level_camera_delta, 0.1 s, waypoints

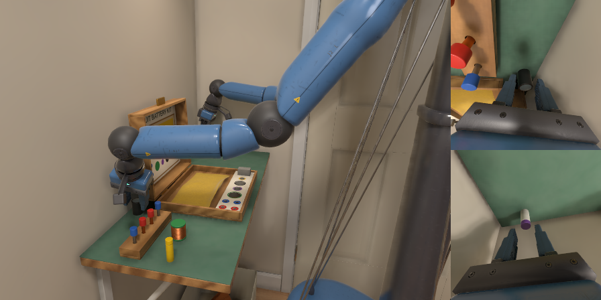R -104 348 1258, -33 94 8, -24 0 -97, 38. L -245 389 716, -11 89 43, -97 -19 16, 41. Base. Camera 430, 0 31 95, 100 -1 0

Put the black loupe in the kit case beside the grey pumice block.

R500500499500500500500 L500502501501500501500 B500500500
